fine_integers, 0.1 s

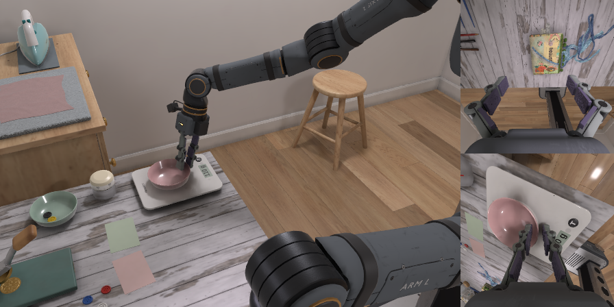R 525 -514 53, 28 10 -95, -90 -33 -30, 20. L 641 216 259, 0 0 -100, 0 -100 0, 106. Camera 772 394 782, -31 -74 -60, -92 40 -1
52484,-51392,5322,-23594,16535,-2530,2001,64104,21589,25879,-31403,-24,37,10600

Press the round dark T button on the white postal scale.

52066,-51642,6596,-23596,16535,-2532,2000,64098,21573,25885,-31414,-24,19,10600
